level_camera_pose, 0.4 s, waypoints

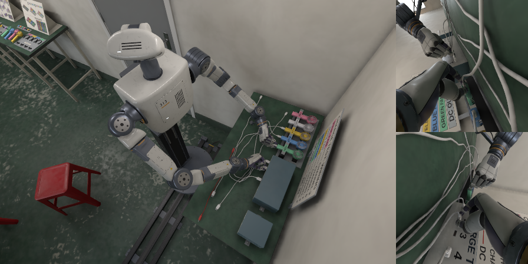R 252 1164 418, 73 58 -36, 45 -2 89, 3, tips 15 34 124, 16 60 125, 6 45 62, -10 43 56, -22 41 51. L 337 1165 556, 77 40 -50, 54 0 84, 1, tips 15 -36 124, 16 -58 126, 7 -46 62, -10 -43 55, -22 -42 51. Base. Camera 1214, -10 86 50, 99 11 0
R563791354573558464545498589003t500500500i500500500m500500500r500500500l500500500 L584791389577540450554500584001t500500500i500500500m500500500r500500500l500500500 B500500500

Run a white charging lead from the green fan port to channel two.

R563791354573558464545498589014t500493500i500508500m500499507r500498506l501498505 L584791389577540451554500584012t500507499i499493499m500502506r500502506l501503503
